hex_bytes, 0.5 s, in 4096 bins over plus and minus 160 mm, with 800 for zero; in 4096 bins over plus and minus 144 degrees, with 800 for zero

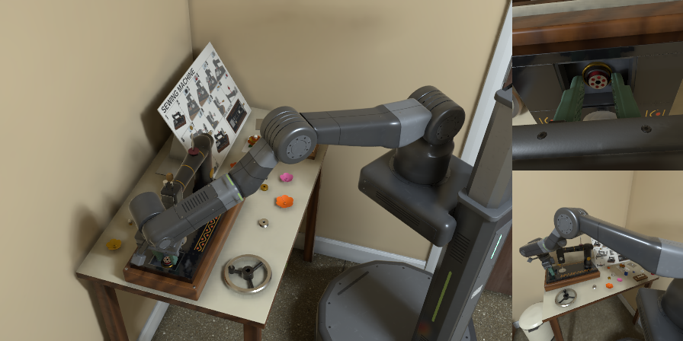R -235 1157 947, 6 98 20, -95 0 30, 30. Base. Camera 1231, 0 67 74, 100 0 0

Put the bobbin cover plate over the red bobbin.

7DE80E7447FD801801B9A800800800
